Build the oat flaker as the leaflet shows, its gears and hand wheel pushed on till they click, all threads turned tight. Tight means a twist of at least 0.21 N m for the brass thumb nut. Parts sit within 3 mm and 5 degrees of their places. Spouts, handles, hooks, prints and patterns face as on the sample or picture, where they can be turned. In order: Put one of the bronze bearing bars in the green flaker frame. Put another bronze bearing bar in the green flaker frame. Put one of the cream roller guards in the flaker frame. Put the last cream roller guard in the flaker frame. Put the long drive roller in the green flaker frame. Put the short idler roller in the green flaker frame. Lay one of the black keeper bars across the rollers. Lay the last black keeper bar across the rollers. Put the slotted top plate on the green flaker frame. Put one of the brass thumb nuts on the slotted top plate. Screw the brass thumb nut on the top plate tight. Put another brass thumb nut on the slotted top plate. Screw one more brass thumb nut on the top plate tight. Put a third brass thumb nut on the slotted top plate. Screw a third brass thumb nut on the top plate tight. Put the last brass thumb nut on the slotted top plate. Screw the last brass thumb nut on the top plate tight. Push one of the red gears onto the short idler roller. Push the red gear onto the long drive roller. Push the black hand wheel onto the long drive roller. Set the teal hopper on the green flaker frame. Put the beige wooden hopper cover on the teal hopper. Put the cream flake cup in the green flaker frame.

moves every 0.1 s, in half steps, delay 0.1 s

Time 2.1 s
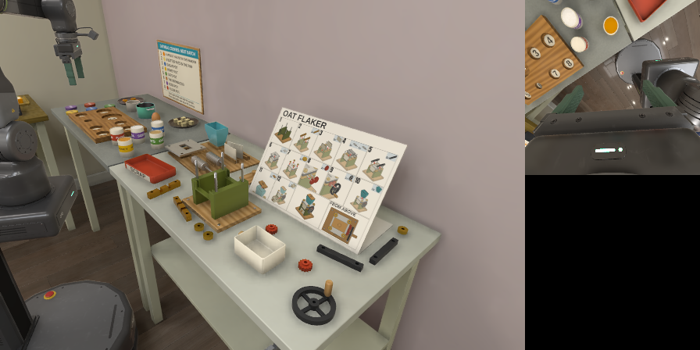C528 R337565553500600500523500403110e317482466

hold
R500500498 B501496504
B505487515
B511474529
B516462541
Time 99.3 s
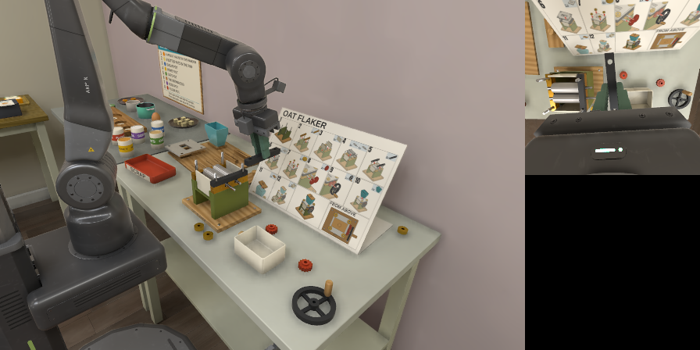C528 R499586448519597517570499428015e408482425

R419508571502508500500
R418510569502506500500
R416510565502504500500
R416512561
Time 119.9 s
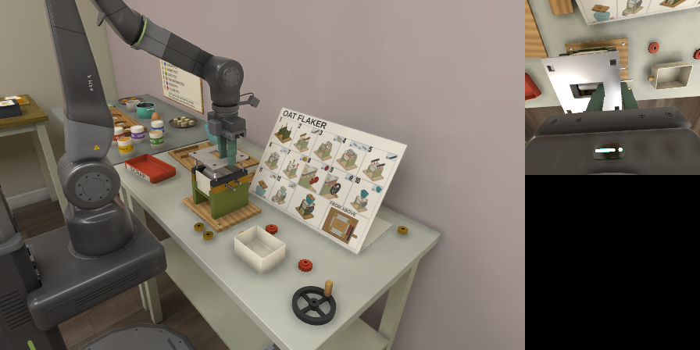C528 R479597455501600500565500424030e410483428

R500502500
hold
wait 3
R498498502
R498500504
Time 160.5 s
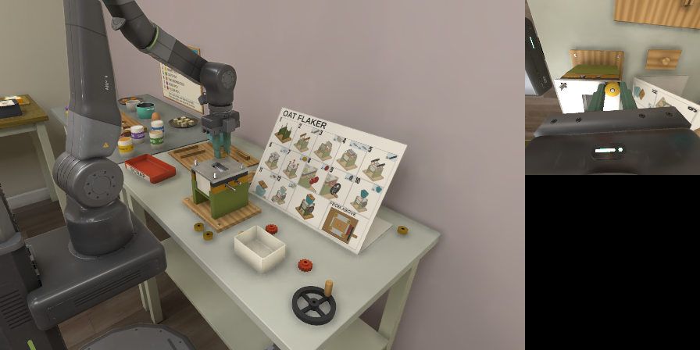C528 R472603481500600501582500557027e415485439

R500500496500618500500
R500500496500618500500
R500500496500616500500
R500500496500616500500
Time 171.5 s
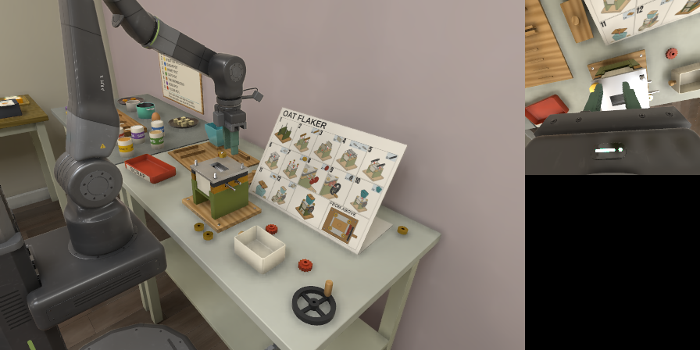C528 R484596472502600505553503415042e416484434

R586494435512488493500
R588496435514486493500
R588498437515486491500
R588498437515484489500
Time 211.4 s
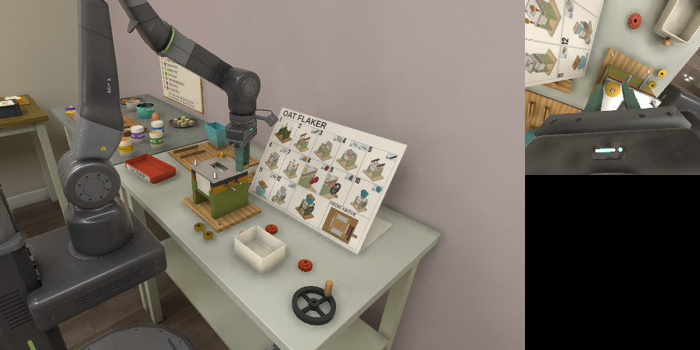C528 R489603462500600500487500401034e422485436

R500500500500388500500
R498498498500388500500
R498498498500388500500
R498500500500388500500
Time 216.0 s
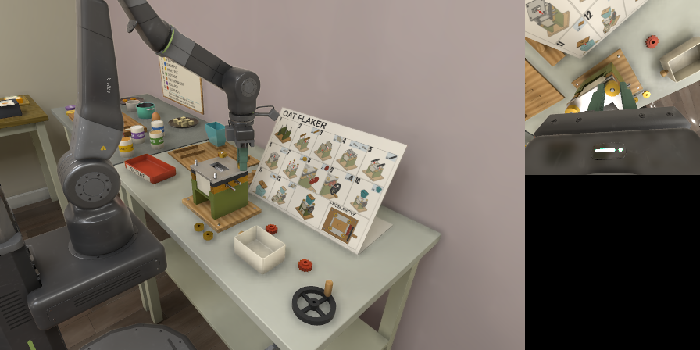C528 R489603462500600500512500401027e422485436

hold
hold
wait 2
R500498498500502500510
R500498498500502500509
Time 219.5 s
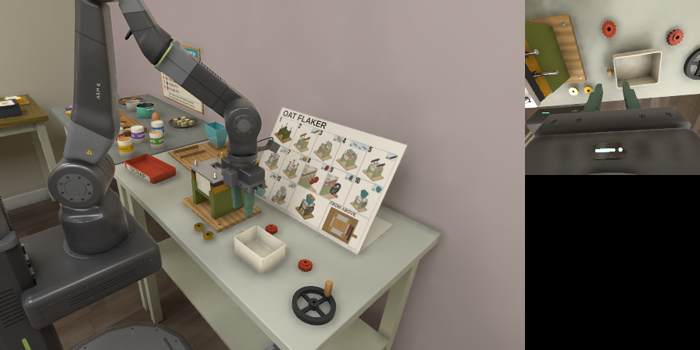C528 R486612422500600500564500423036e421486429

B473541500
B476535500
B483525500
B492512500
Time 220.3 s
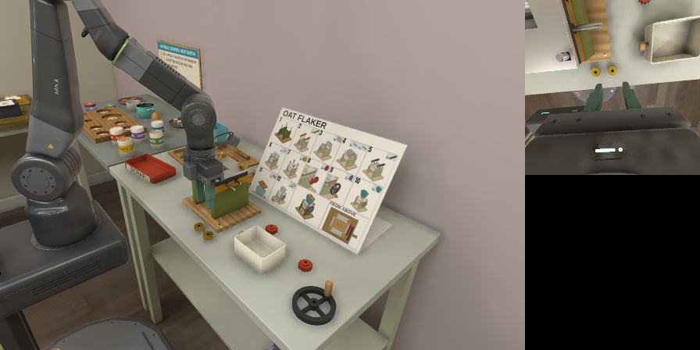C528 R467612427500600500564500423036e403486434

hold
R498508500500500500510
R498522500
R498542500
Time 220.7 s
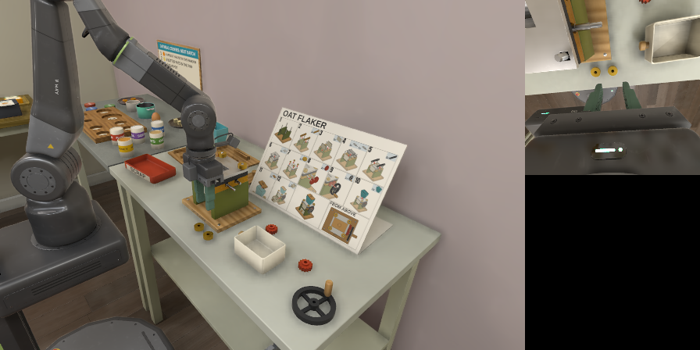C528 R467614427500600500564500423037e405487434

R500558500
R500566500
R498562500
R498546502
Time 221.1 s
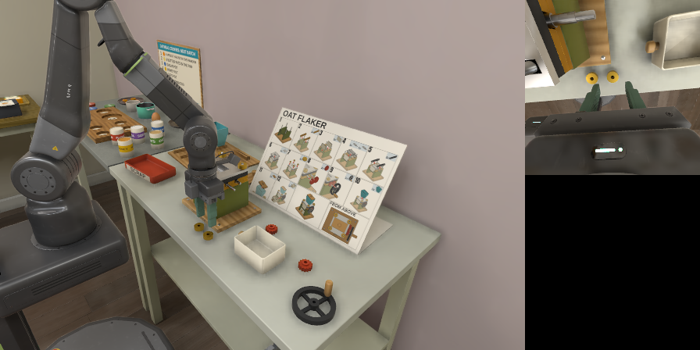C528 R467628427500600500564500423046e417492436

R500528502
R498512500
hold
hold
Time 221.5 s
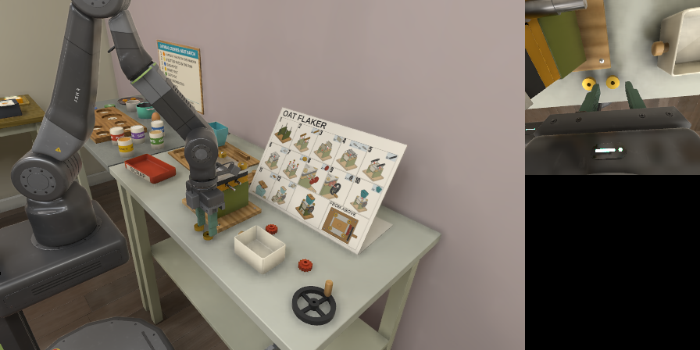C528 R467632427500600500564500423046e421494437

hold
R500506502
R500514502
R500522500498502500500
R498524500
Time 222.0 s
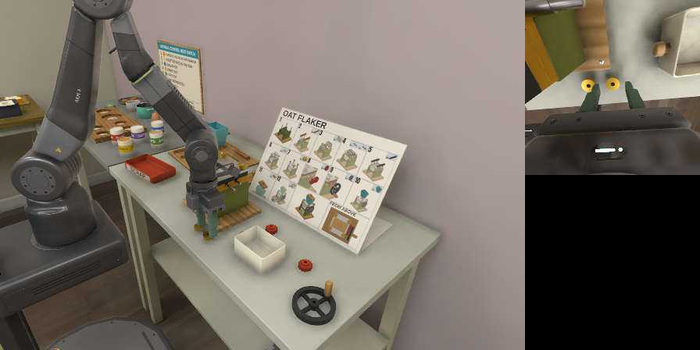C528 R467634427500600500564500423046e424495437

R498520502
R498514500
R498508500
R498502500
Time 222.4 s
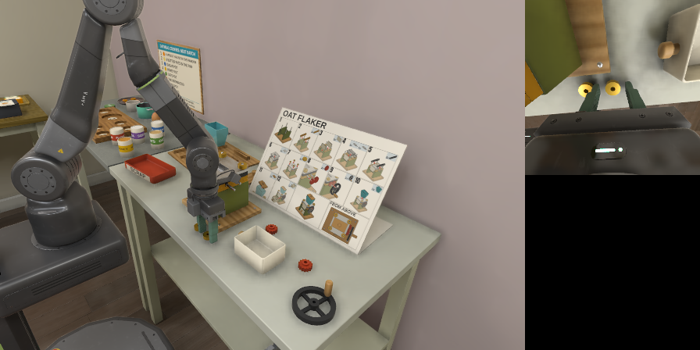C528 R467639427500600499563500422046e427497438

hold
R498498500500500500460
R498498500500500500460
R500498500500500500460
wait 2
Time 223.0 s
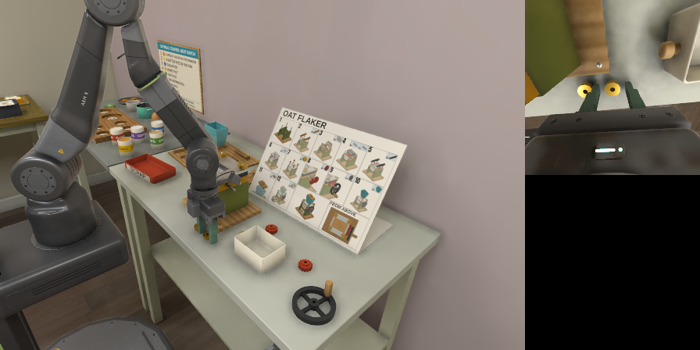C528 R467639427500600500563500422042e427497438

R498500500500500500469
hold
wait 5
R496490502
R496476502500498500500
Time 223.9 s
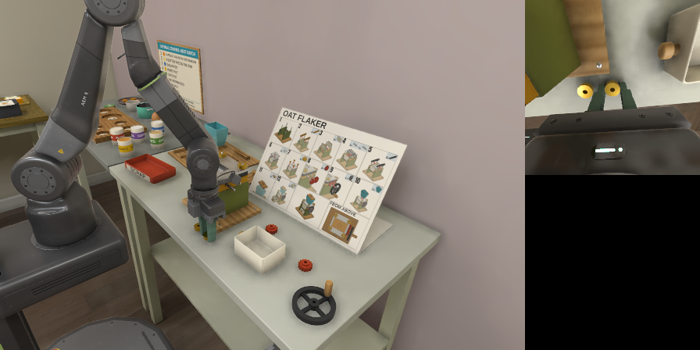C528 R467638427500600500563500422026e426497438

R498456502500492498500
R500438504500482500500
R500422508500470500500
R501410514500462500500
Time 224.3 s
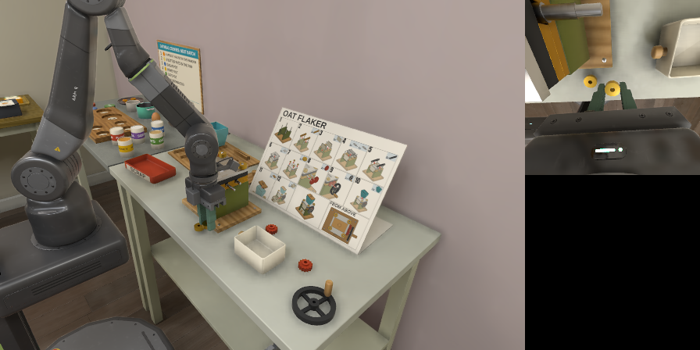C528 R467625428500600500573500432026e414491436

R503404522500454500500
R504406530500450500500
R508410539500450500500
R511418545500452500500
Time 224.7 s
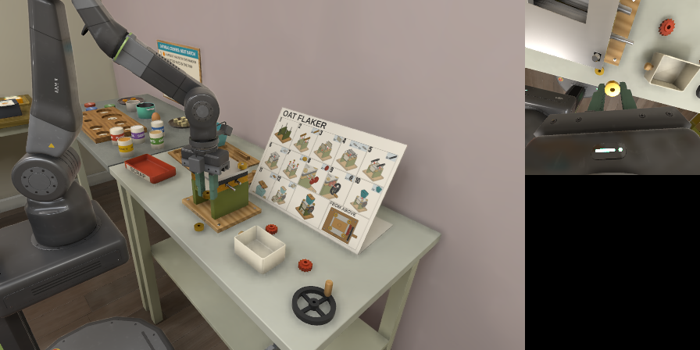C528 R468604435501600500593499463026e398485435

R511432551500458500500
R511448553500468500500
R507474545500478500500
R504500532500486500500
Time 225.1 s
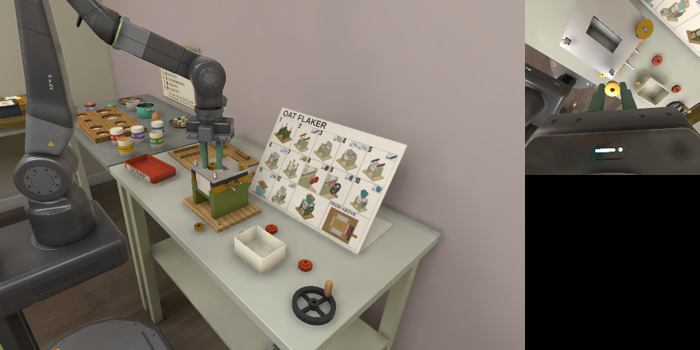C528 R471593445501600499599499488026e393484436

R503516516
R500520504500498500500
R498512500
hold
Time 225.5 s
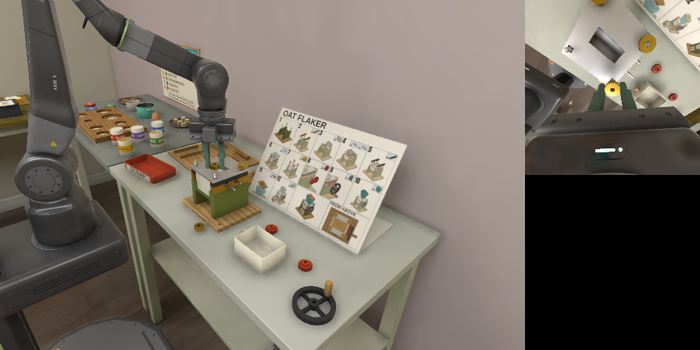C528 R471597447500600499600500491026e396485438

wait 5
R500500498
R500502498502500500500
R498504498
R498506500
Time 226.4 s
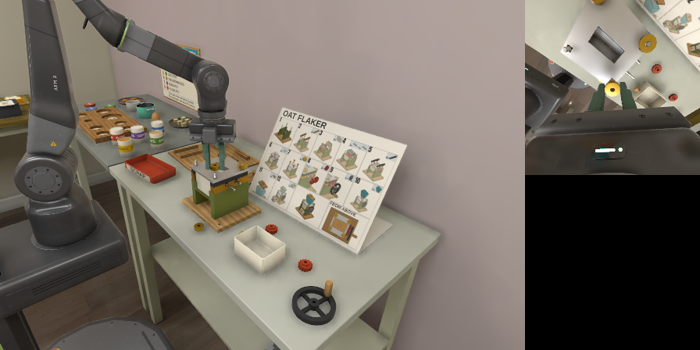C528 R471597447500600500600500491026e396485438

R498508500
R498508500
R498508500
R498508500
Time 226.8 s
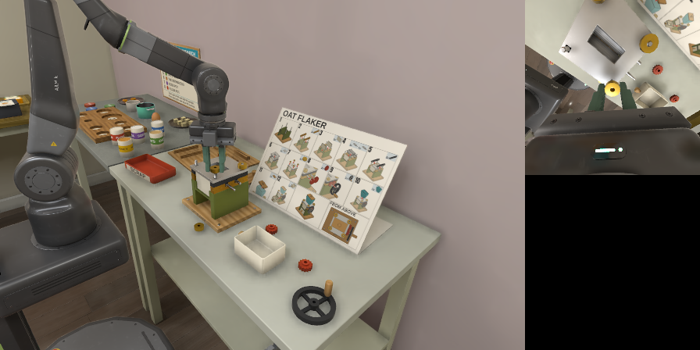C528 R471599447500600500600500491026e397485438

R498510500
R498510500
R498508500
R498506500
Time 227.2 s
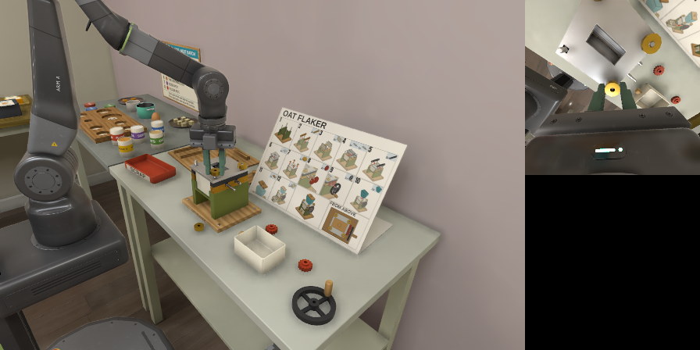C528 R471601447500600500600500491026e398486439

R498506500
hold
R498500500
R500500500
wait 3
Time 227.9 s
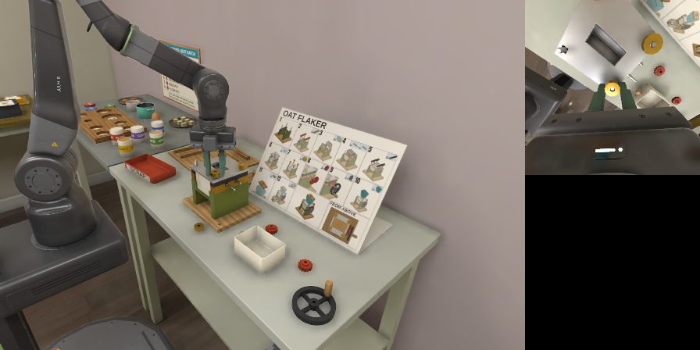C528 R471602447500600500600500491026e399486439

hold
R500500498500544500500
R500500498500588500500
R500500500500604498500
R502500500500606498504
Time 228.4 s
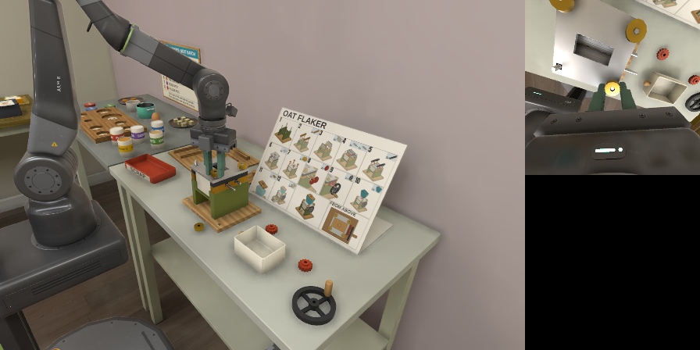C528 R471602447500600500582500442025e399486439

R502500500500606498500
R502500500500606498500
R502500498500608498500
R502500498500608498500
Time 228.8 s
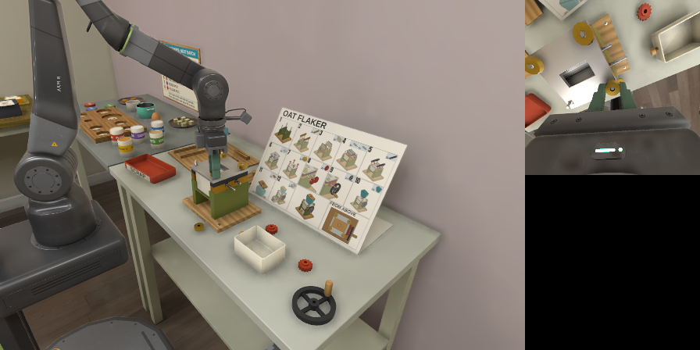C528 R471602447500600500514500401025e399486439

R502500498500606498500
R502500498500606498500
R502500496500606498500
R502500496500606500500
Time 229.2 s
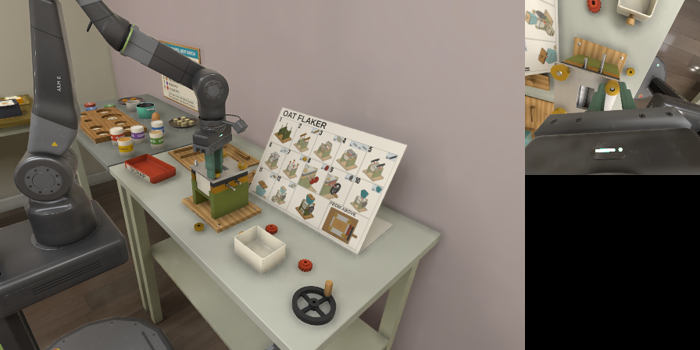C528 R471602447500600500438500422025e399486439

R502500496500606500500
R502500496500606498500
R500500496500606498500
R500500494500606500500
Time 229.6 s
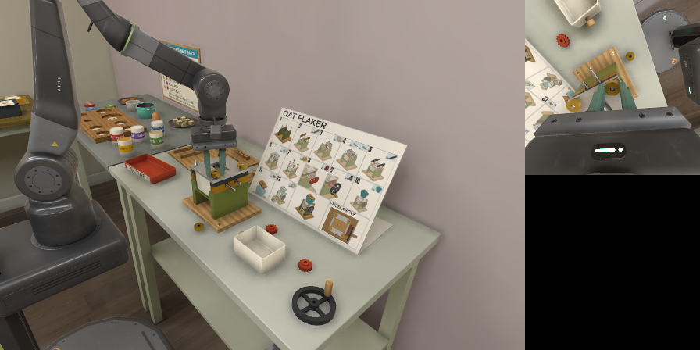C528 R471602448500600500400500491025e399486439

R500500494500606500500
R500500494498606500500
R498500494498606500500
R498500496498590500510
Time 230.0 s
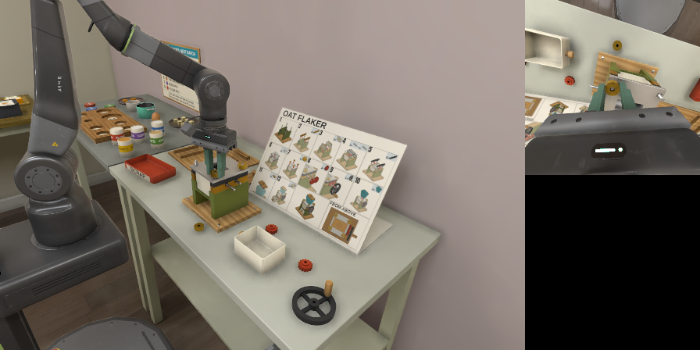C528 R471602448500600500425500566025e399486439

R498500496498512500508
R498500496498428500500
R498500496498390500500
R498500498500382500500
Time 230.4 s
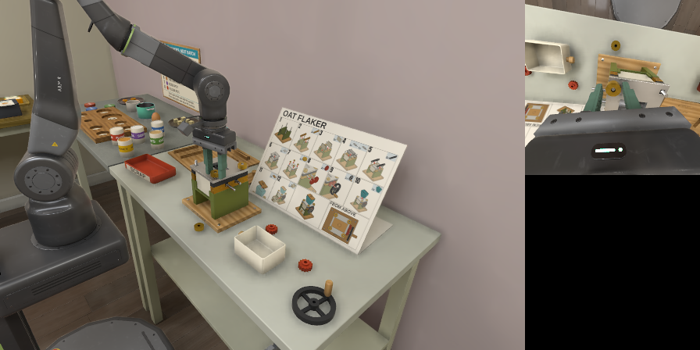C528 R472602447500600500408500539035e399486439

R498498500500382500500
R498498500500382500500
R498500500500382500500
R498500500500384500500
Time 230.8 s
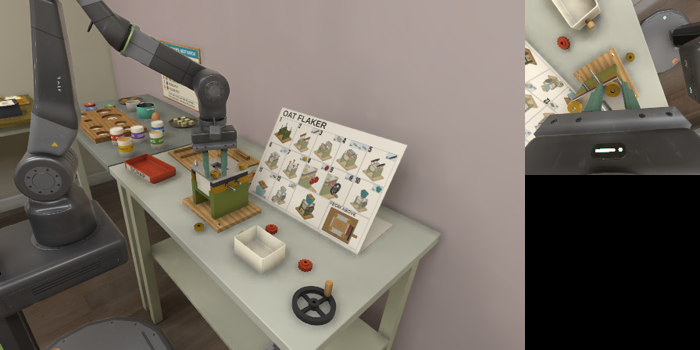C528 R471602447500600500412500452033e399486439

R498500500498384500500
R498498500498382500500
R500498500500382500500
R500498500500384500500
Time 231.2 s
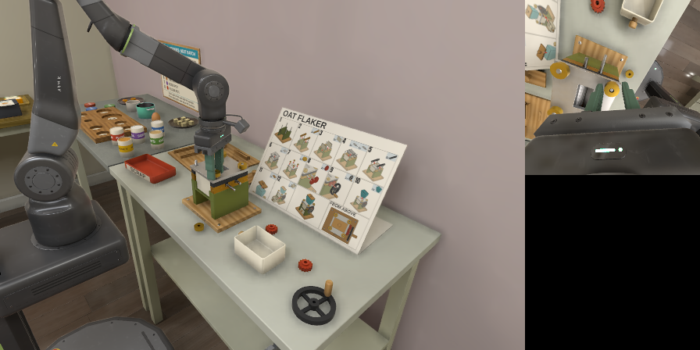C528 R471602447500600500483500402033e399486439

R498500500500384500500
R498500502500382500500
R498500500500382500500
R498498500500384500500
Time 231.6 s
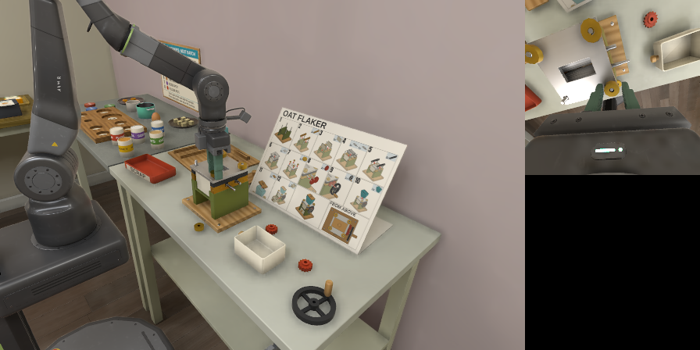C528 R471602447500600500566500425033e399486439

R498498500500384500500
R500498500500382500500
R500500500498382500500
R498500500498384498500
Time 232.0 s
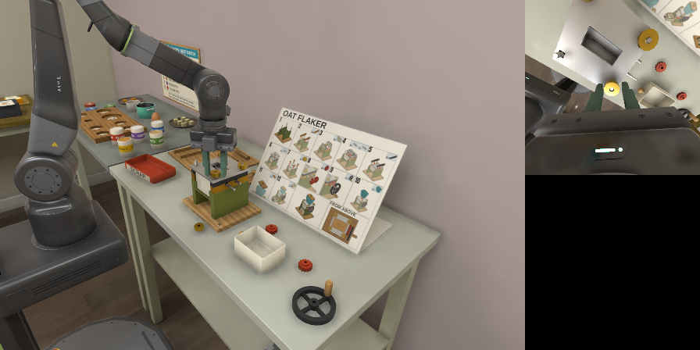C528 R472602447500600500600500505033e399486439

R496500500500384500500
R498498500500382500500
R500498500500382500500
R498500500500382500500
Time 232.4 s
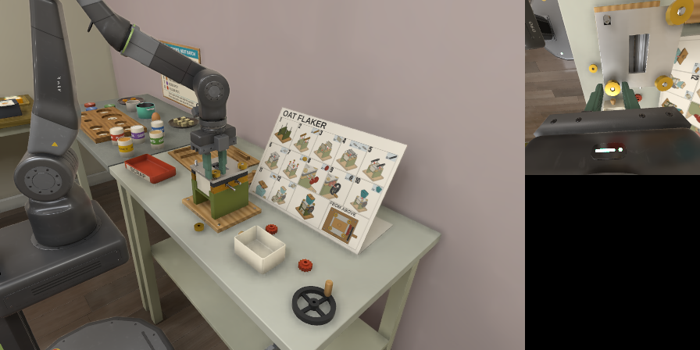C528 R471602447500600500559500581033e399486439

R498500500500384500500
R498500500500400500488
R498498500500482500500
R498498500500570500500
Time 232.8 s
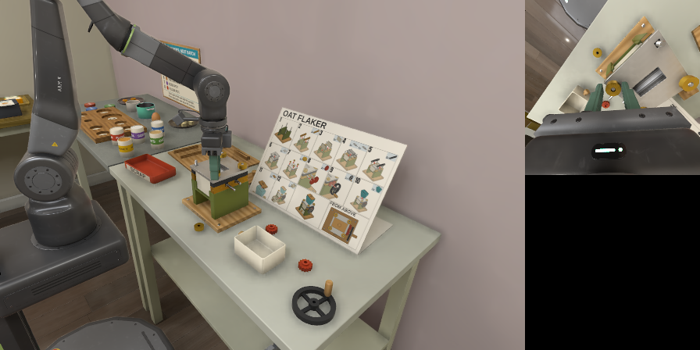C528 R471602447500600500506500600033e399486439

R498500500500610500500
R498500500500616500500
R498500498500618500500
R498500500500618500500
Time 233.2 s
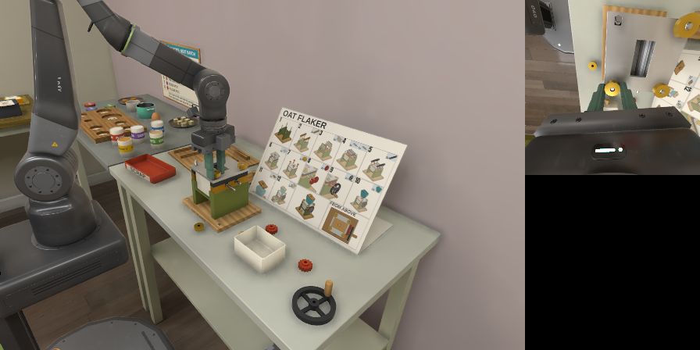C528 R471602447500600501580500560027e399486439

R498500500500616500500
R500500500500616500490
R500500500500618500500
R500500500500618500500
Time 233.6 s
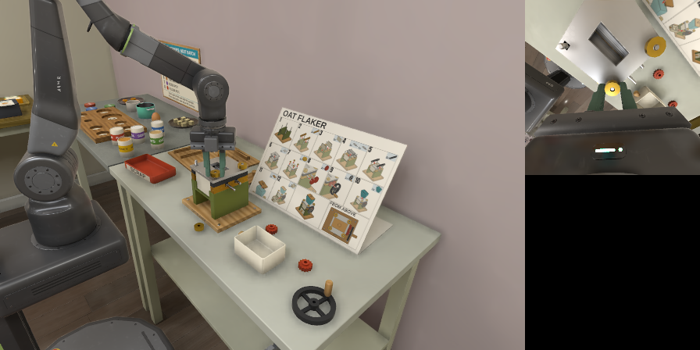C528 R471602447500600500597500476027e399486439

R500500500500618500500
R500500500500618500500
R502500500500618500500
R502500498500616500500
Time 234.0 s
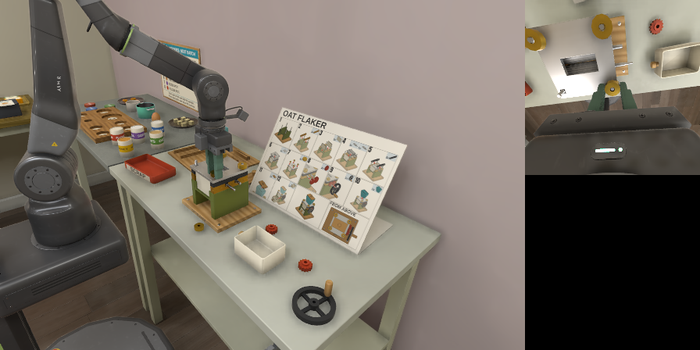C528 R471602447500600500541500409027e399486439

R502500498500616498500
R502500498500618498500
R502500498500618498500
R502500498500618498500
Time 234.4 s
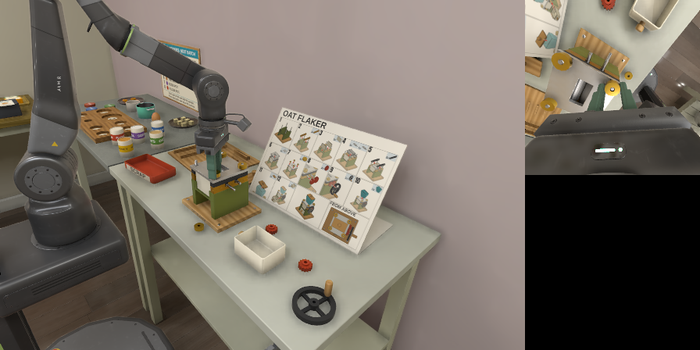C528 R471602447500600500455500411027e399486439

R502500496500616498500
R502500496500616498500
R500500496500618498500
R500500496500618498500
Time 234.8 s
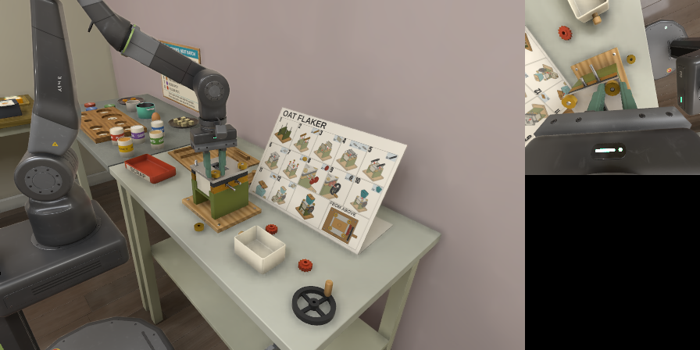C528 R471602448500600500402500480027e399486439

R500500496500618498500
R500500496500618498500
R500500496500618500500
R498500496500608500500
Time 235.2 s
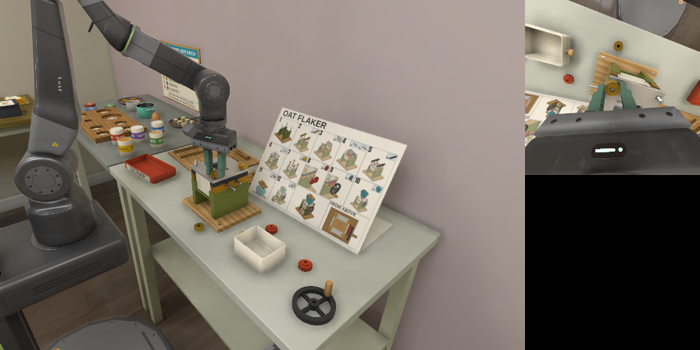C528 R471602447500600500423500564027e400486439

R498500496500566498500
R498500496498524500500
hold
hold
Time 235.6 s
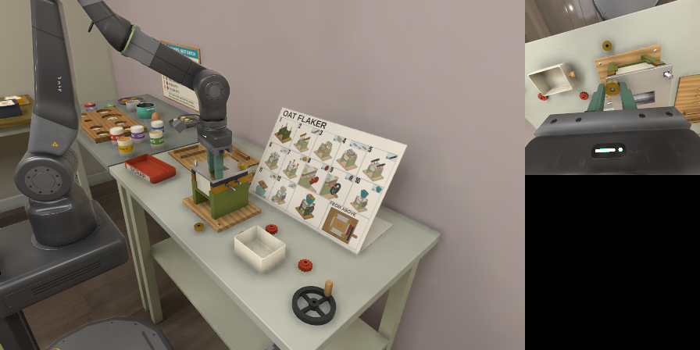C528 R471602447500600500446500584027e399486439

R498498500500500500500
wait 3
R498500498500448500510
R498500496498398500507
R498500496498384500500
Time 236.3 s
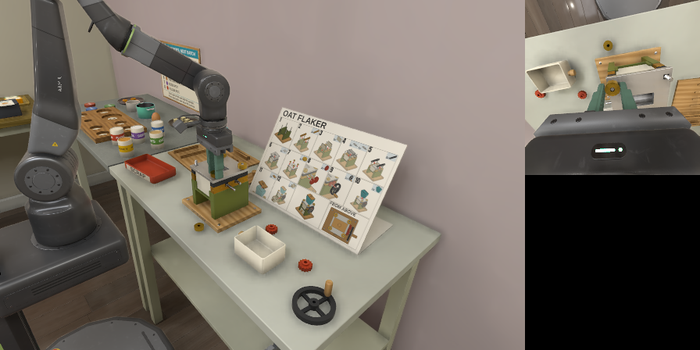C528 R471602447500600500426500567027e399486439

R498500496500382500500
R498500498500382500500
R498498500500382500500
R498498500500382500500
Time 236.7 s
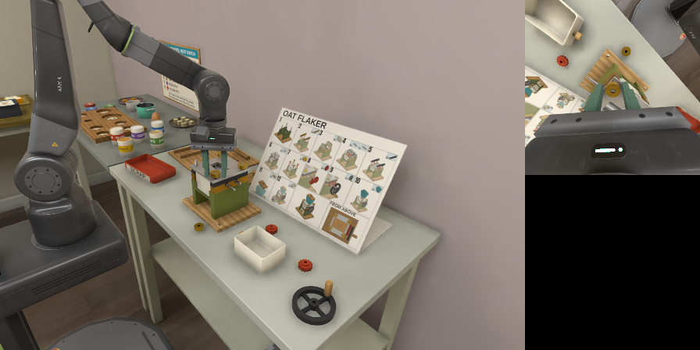C528 R471602447500600500401500484034e399486439

R500500500500384500500
R500500500500384500500
R498498500500382498500
R498498500500382498500
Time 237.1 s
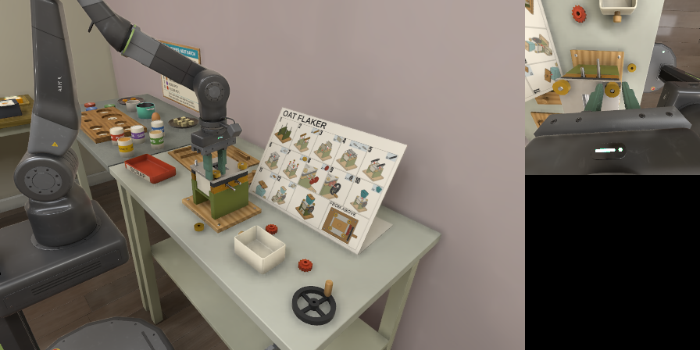C528 R472602447500600500451500413034e399486439

R498500500498384500500
R500500500498384500500
R500498500500382500500
R498498500500382500500
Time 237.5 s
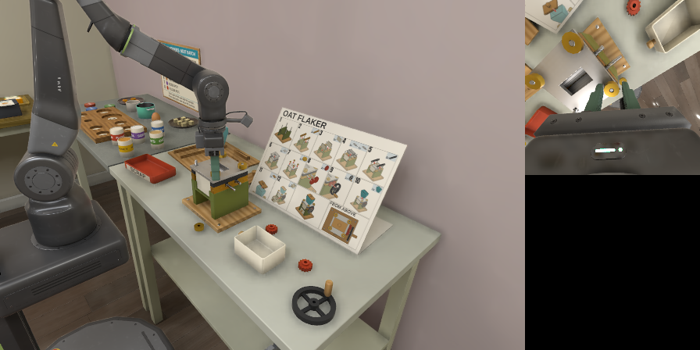C528 R471602447501600500537500407034e399486439

R498500500500384500500
R498500502500384500500
R498498500498382500500
R498498500498382500500
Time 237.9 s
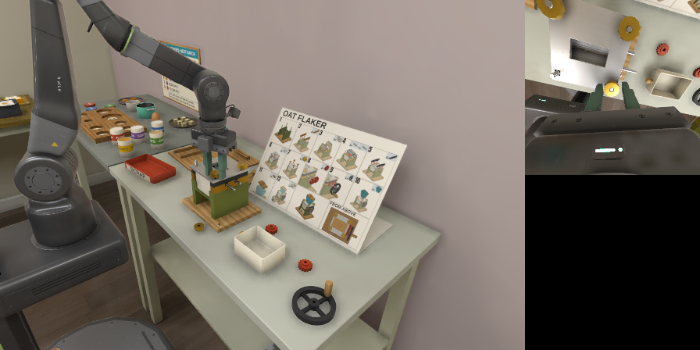C528 R471602447500600500596500471034e399486439

R498500500500384500500
R498500500500384500500
R498500500500382500500
R498498500500382500500
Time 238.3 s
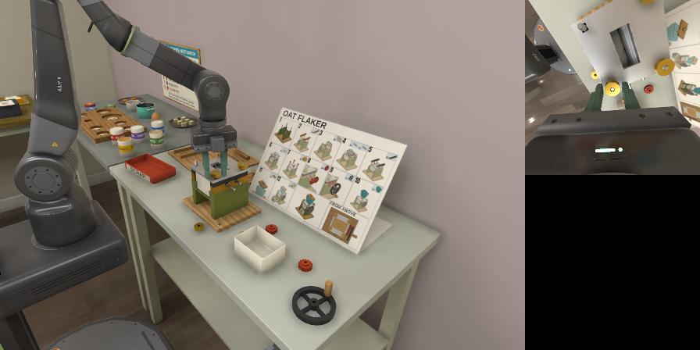C528 R471602447500600500582500557034e399486439

R500498500500384500500
R500498500500384500500
R498500500500398500487
R498500500500482500500
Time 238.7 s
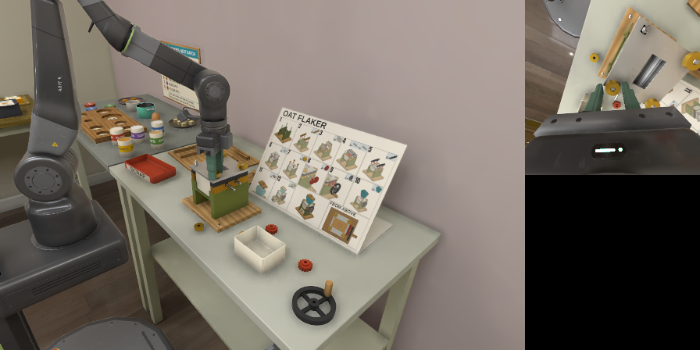C528 R472602447500600500509500600034e400486439

R498500500500570498500
R498500500500610498500
R498500498500618500500
R498500498500618500500
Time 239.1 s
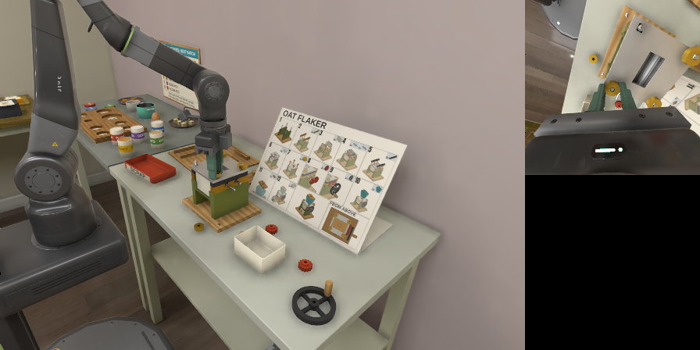C528 R471602447500600500555500583026e399486439

R498500500500616500493
R498500500500616500500
R498500500500618500504
R500500500502618500500
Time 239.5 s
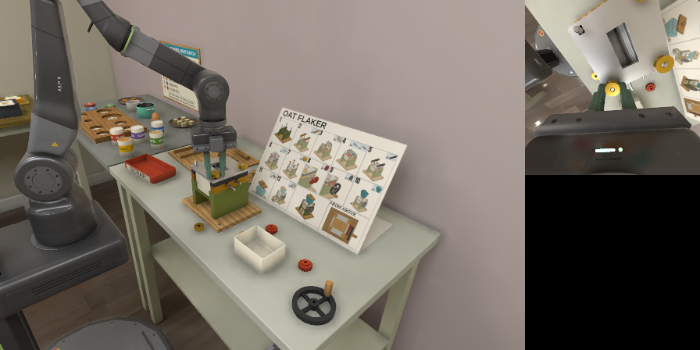C528 R471602447500600500600500509025e399486439

R500500500502618500500
R500500500500618500500
R500500500500616500500
R502500500500616498500
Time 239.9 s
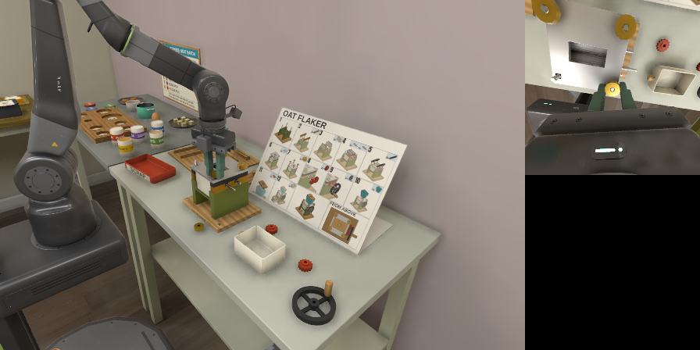C528 R471602447500600500569500428025e399486439

R502500498500618498500
R502500498500618500500
R502498498500618500500
R502498498500618498500
